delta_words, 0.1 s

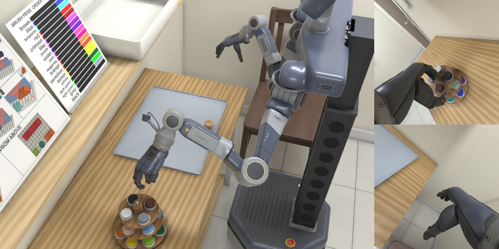R 211 1239 1746, 0 100 0, -95 0 31, 96, tips 15 -12 123, 21 106 124, 4 106 125, -13 107 122, -28 104 102. L -129 1154 925, 0 100 -1, 68 1 74, 52, tips 15 -13 124, 23 -80 125, 7 -80 126, -10 -40 66, -21 -39 59. Base. Camera 1357, 0 70 72, 100 0 0

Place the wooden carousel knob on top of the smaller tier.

R right 0 tipaway 0 L right 23 down 12 away 47 tipaway 1 cw 7 tipright 1t500500500i500500500m500500500r500500499l501500500 B500500500
